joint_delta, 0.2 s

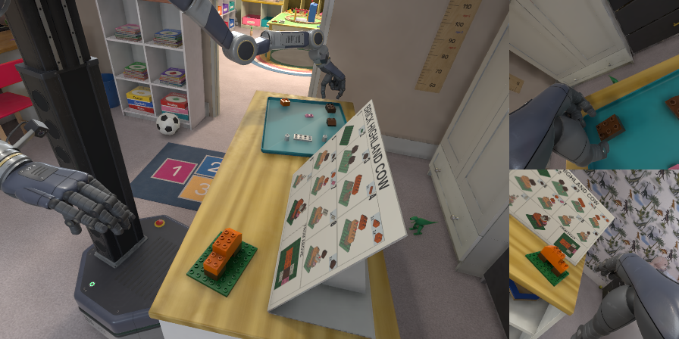R joints 107 87 -147 125 -76 -22 130, 345 -276 928, 43 8 -90, 85 30 44, 96, tips 15 -12 123, 21 106 124, 4 106 125, -13 107 122, -28 104 102. L joints 55 53 6 34 15 -55 -33, 474 698 849, 0 -1 -100, -85 -53 0, 27, tips 15 -18 124, 14 -76 125, 6 -43 74, -10 -40 66, -21 -39 60. Torso joints 629. Base. Camera 717 -455 1311, -35 71 -61, 88 48 6

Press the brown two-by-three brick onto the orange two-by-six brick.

Ri500500500r500500500 L504514502457502531492500t500500500i500500500m500500500r500500500l500500500 B500500500
